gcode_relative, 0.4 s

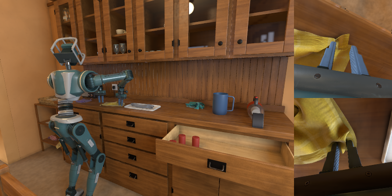R 457 -181 200, -1 12 -99, 14 -98 -12, 18. L 387 31 232, 1 0 -100, -20 98 0, 30. Base. Camera -845 -1265 599, 85 49 -20, 50 -87 -3

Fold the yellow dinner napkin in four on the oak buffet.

T1 G91 G1 X0.0 Y0.0 Z0.0 A0.0 B0.0 C0.0 S17.9
T2 G91 G1 X-11.1 Y-8.0 Z-12.7 A0.0 B-0.1 C1.1 S29.6
